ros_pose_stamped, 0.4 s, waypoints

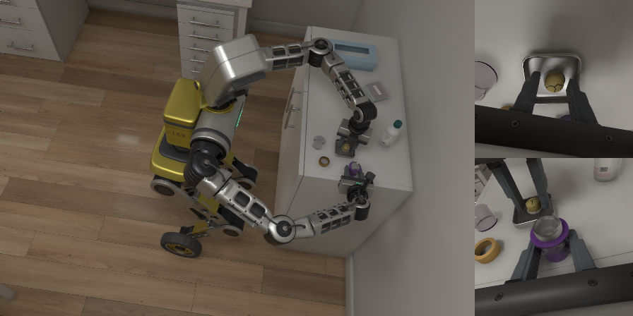R 547 38 16, -7 92 -39, 100 8 0, 38. L 510 129 25, 0 0 -100, 99 -13 0, 37. Base. Camera 235 -791 1289, -7 51 -86, 97 25 7
right_pose: {position: {x: 0.5466, y: 0.0375, z: 0.0160}, orientation: {x: -0.566, y: -0.612, z: -0.374, w: 0.406}}
right_gripper: {position: 0.0379}
left_pose: {position: {x: 0.5096, y: 0.1292, z: 0.0250}, orientation: {x: 0.753, y: 0.658, z: 0.000, w: 0.001}}
left_gripper: {position: 0.0374}
base: {forward: 0.0000, left: 0.0000, turn_left: 0.000}

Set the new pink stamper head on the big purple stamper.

right_pose: {position: {x: 0.5466, y: 0.0374, z: 0.0159}, orientation: {x: -0.566, y: -0.612, z: -0.375, w: 0.406}}
right_gripper: {position: 0.0005}
left_pose: {position: {x: 0.5097, y: 0.1292, z: 0.0390}, orientation: {x: 0.753, y: 0.658, z: 0.000, w: 0.000}}
left_gripper: {position: 0.0373}
